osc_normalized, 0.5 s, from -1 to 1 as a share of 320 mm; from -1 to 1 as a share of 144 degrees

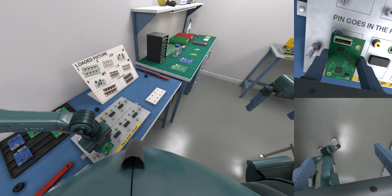R 266 -446 269, 0 0 -100, -39 -92 1, 110. L 296 178 50, 0 0 -100, 77 -64 0, 51. Base. Camera 110 -8 536, 70 -7 -72, -10 -99 0

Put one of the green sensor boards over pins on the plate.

[0.000, 0.000, 0.000, 0.000, 0.000, 0.000, -1.00, -0.003, -0.002, -0.042, 0.000, 0.000, 0.000, 0.25, 0.000, 0.000, 0.000]
